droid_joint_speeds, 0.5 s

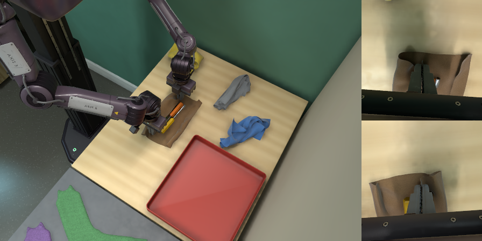R joints 18 11 -42 65 -48 -63 -6, 417 -68 823, 0 0 -100, -100 0 0, 2. L joints 13 15 -31 69 -48 -64 -17, 424 130 824, 0 0 -100, 100 0 0, 2. Torso joints 947. Base. Camera 799 -510 1957, -24 42 -88, 85 53 2

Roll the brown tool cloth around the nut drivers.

[-0.06, 0.01, 0.10, 0.12, -0.14, -0.08, 0.07, 0.99, -0.08, -0.03, 0.13, 0.12, -0.08, -0.13, 0.02, 0.98, 0.000, 0.000, 0.000, 0.000]
